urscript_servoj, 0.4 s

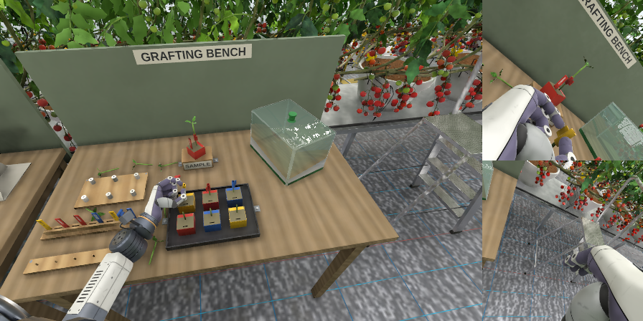R joints 51 116 -38 111 108 -62 5, 393 -517 411, 0 0 -100, 100 0 0, 96, tips 15 -12 123, 21 106 124, 4 106 125, -13 107 122, -28 104 102. L joints -18 19 9 99 139 -17 -35, 515 307 102, 69 -72 -3, -72 -69 -10, 5, tips 18 -32 107, 18 -60 108, 6 -44 68, -10 -41 60, -21 -41 54. Torso joints 770. Base. Head 15 45. Camera 129 21 664, 68 18 -71, 26 -97 0
servoj([0.8953, 2.0208, -0.6566, 1.9339, 1.8856, -1.0875, 0.0811]) # right
rq_move(0) # right
set_thumb([0.015, -0.012, 0.123]) # right
set_index([0.021, 0.106, 0.124]) # right
set_middle([0.004, 0.106, 0.125]) # right
set_ring([-0.013, 0.107, 0.122]) # right
set_little([-0.028, 0.104, 0.102]) # right
servoj([-0.3071, 0.3303, 0.1569, 1.7206, 2.4347, -0.2967, -0.6121]) # left
rq_move(241) # left
set_thumb([0.018, -0.032, 0.107]) # left
set_index([0.018, -0.060, 0.108]) # left
set_middle([0.006, -0.044, 0.068]) # left
set_ring([-0.010, -0.041, 0.060]) # left
set_little([-0.021, -0.041, 0.054]) # left
set_torso([0.770])
set_base([0.000, 0.000, 0.0000])
set_head([0.2580, 0.7839])

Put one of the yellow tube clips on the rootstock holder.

servoj([0.8947, 2.0203, -0.6555, 1.9340, 1.8851, -1.0879, 0.0820]) # right
servoj([-0.3031, 0.3176, 0.1644, 1.7001, 2.4317, -0.3169, -0.6220]) # left
rq_move(252) # left
set_thumb([0.018, -0.034, 0.106]) # left
set_index([0.018, -0.056, 0.106]) # left
set_little([-0.022, -0.041, 0.054]) # left
set_base([0.000, 0.000, 0.0002])
